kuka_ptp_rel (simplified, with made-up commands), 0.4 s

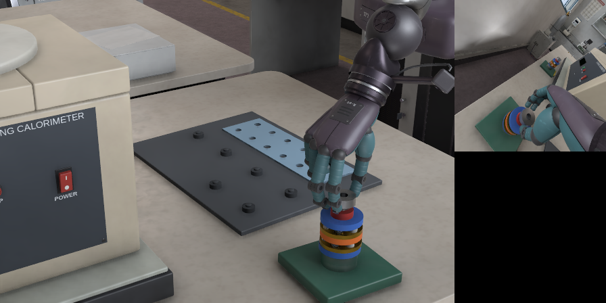R joints -58 50 -18 96 -62 7 94, 497 375 131, 0 0 -100, 96 29 0, 37, tips 15 18 124, 24 70 125, 6 71 125, -10 41 66, -21 39 60. Torso joints 727. Base. Camera 1063 1104 631, -42 -80 -43, -88 47 -1

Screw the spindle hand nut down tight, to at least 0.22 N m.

PTP_REL {A1 -1.64, A2 1.21, A3 6.03, A4 -4.99, A5 12.22, A6 25.55, A7 13.73}
GRIP(33.1)
SET_index({index_x -0.9, index_y 0.0, index_z 0.1})
SET_middle({middle_x 0.0, middle_y -4.8, middle_z 0.0})
